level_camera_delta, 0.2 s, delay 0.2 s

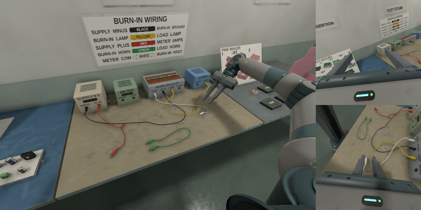R 283 446 570, -59 72 -36, -53 -1 85, 29. L -626 216 83, 4 7 100, 99 11 -5, 128. Base. Head -22 40. Camera 543, 0 65 76, 100 0 0

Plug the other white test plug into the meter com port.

R510527497500493499500 L500500500500500500500 B500500500
